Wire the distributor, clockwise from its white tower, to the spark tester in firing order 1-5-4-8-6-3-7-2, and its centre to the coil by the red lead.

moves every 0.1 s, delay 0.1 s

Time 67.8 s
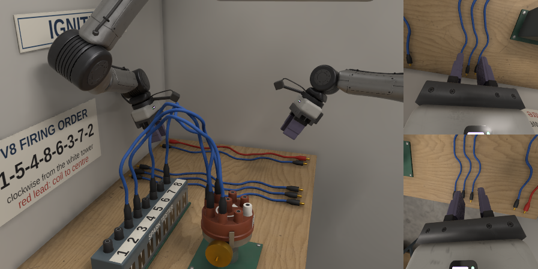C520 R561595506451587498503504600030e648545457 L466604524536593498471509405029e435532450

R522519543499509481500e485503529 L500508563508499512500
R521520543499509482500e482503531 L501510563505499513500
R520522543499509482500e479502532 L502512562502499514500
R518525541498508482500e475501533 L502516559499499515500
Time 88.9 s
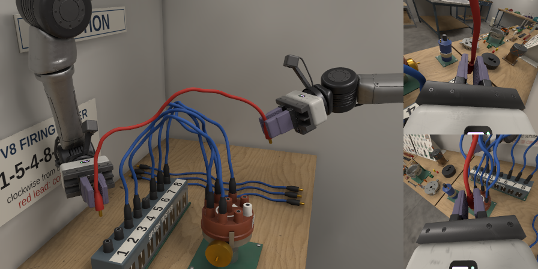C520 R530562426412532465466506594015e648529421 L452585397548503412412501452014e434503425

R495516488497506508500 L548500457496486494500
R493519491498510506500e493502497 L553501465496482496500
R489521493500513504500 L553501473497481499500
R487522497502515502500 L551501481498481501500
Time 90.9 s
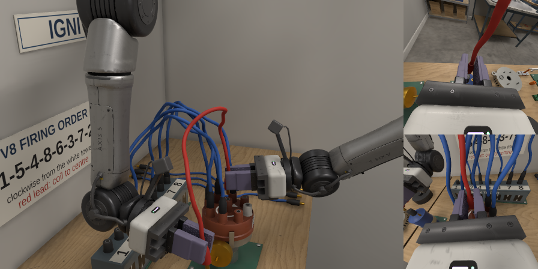C520 R511586421401509505505501600015e616529401 L501588366589518458458499409014e466501404

L500501501504488507500
L500501500502491505500
L501500501501494503500
L500500501501497502500
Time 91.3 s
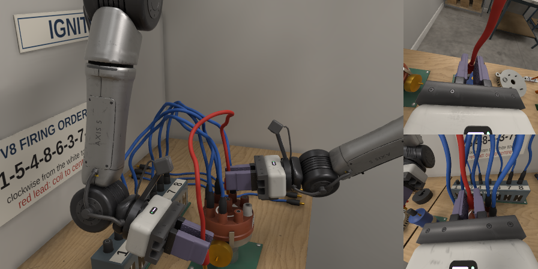C520 R511586421401509505505501600015e616529401 L501588367593527474473500404014e469498401

hold
hold
hold
R500503500501500500500 L501502500
R500506500 L501504501
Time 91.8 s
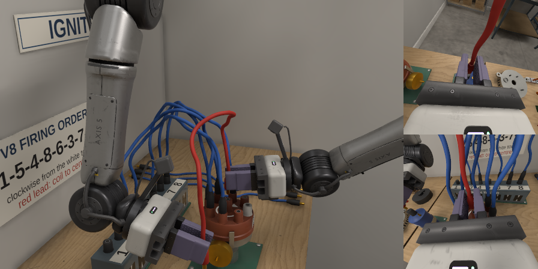C520 R511586421401509505505500600015e616529401 L501588367593529475474500403014e470497400

R500508500 L501505501
R500508500 L500504500
R499506500 L500504500
R499505500 L500504500
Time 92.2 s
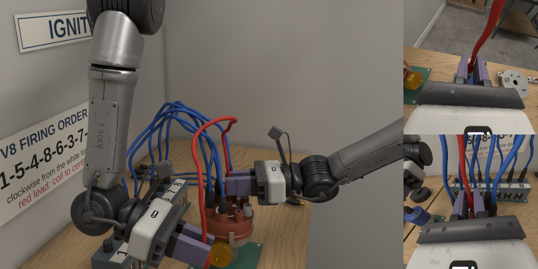C520 R511590421401509505505500600015e614530401 L501590367593529475474500403014e470499402

L500503500
hold
hold
R500505501 L500503501
R501508501500500499500 L500506502500500501500
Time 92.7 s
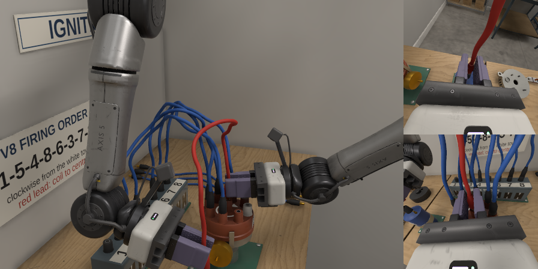C520 R511590421400508505505500600015e613530401 L501591367593528475474500403014e470501402

R502510501500500497500 L500507503501500502500
R504513501501500496500 L499509504502500503500
R506514501501500495500 L498510506502500504500
R507512502 L498512507
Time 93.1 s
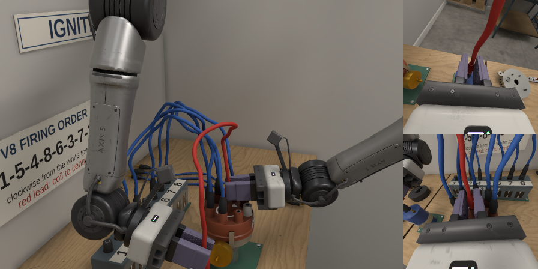C520 R511593421401509505505499600015e612531402 L501592367593529476475500403014e471502403

R507513502500500495500 L497512508502501504500
R506512502500500495500 L497511507
R503508501500500497500 L499508504501500502500
R501503501500499499500 L500505502500500500500
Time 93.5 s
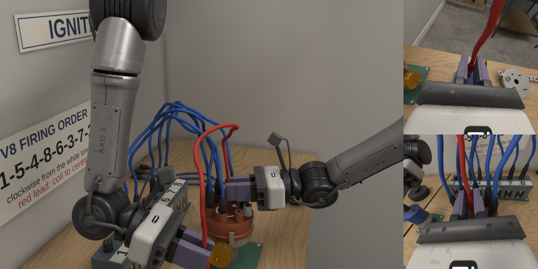C520 R511593421401508505505499600015e612531402 L501593367592529475474500403014e471502403

R500502501 L500504501500500500500
R500502501500500499500
hold
hold
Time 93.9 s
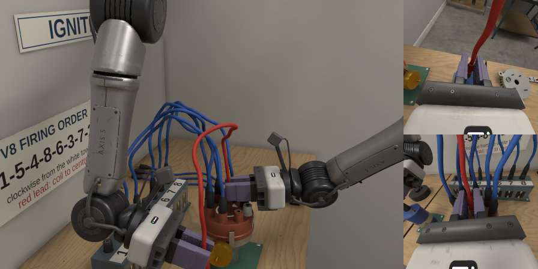C520 R511593421400508505505500600015e612531402 L501593367593528475474500403014e471503404

L501504502501501504500
L501505503502501506500
L500506504502500506500
L499508505
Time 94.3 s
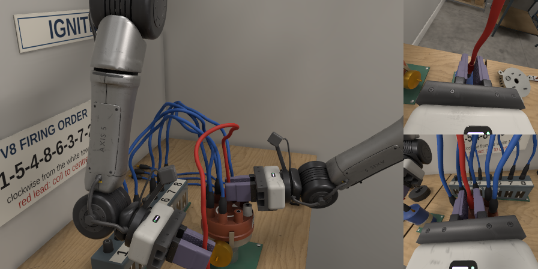C520 R511593421400508505505500600015e612531402 L501593367591532475474500404014e471501402

L498510506502500503500
L498512507502500504500
hold
L497509508
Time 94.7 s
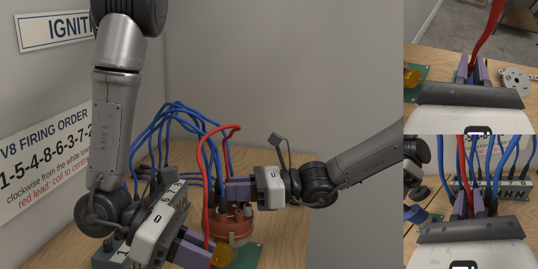C520 R511593421400508505505500600015e612531402 L502594367591534475474499404014e472501402

L496508507
hold
L497506506502500502500
L498504505502500501500
L499502503501500500500
L499500501500500499500
hold
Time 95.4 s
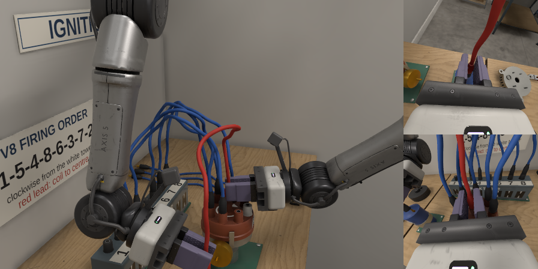C520 R511593421400508505505500600015e612531402 L502594367591533475474500404014e472501402

hold
R500500500500500500500
hold
L500500501
hold
R500500500500500500510 L500500501500499500510
R500501501500500500508 L500500501500499500507
R500501501500500499500
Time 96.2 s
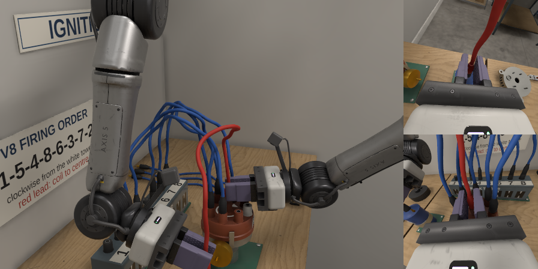C520 R511593421400508505505500600015e612531402 L502594367591533475474499403014e471501402

hold
hold
hold
hold
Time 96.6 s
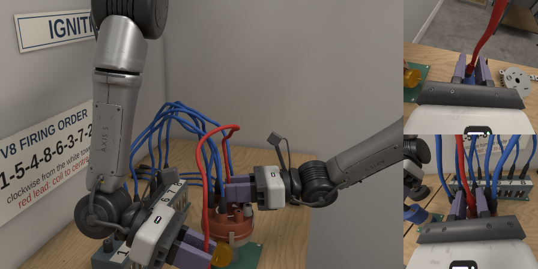C520 R511593421401509505505500600023e612531402 L502594367591533476474500403021e471501402

L500501500
hold
hold
hold
R504500499 L497499500499501497500
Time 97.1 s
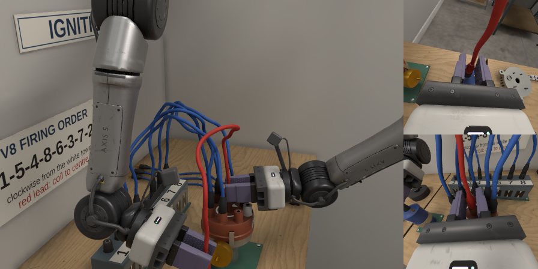C520 R511593421401509505505500600023e612531402 L502594367591533476474500403021e472501402

R509498499 L492498501498501494500
R517496498501498499500 L482496506497501489500
R525494498501496498500 L471492510495502484500
R531492500500495495500 L458489516495506485500
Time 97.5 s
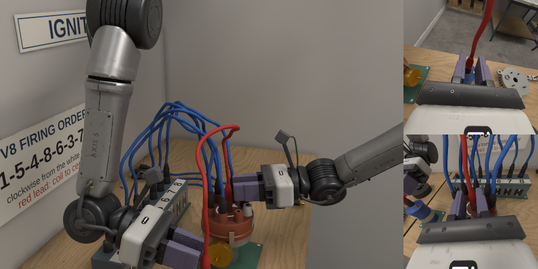C520 R516592420401510503503499600023e616530402 L496592368594521473473499404021e468506406

R533489502500493493500 L449488521495510488500
R532489506501492492500 L445488525496516491500
R530490514502493491500 L446491530497522494500
R527491521502495491500e542500535 L449494534499527497500
